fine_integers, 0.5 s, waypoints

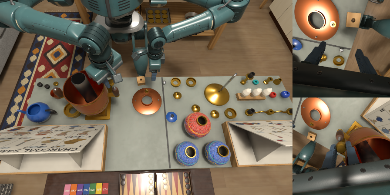R 469 17 273, -2 0 -100, 74 -67 -2, 24. L 332 192 141, 1 1 -100, -100 0 -1, 73. Base. Camera 777 129 770, -43 4 -90, 3 100 2
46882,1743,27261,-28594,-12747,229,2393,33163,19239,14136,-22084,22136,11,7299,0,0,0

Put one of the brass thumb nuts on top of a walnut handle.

48305,2501,26461,-28616,-12763,54,44,33128,19225,14171,-22084,22139,0,7298,-24,-2,0
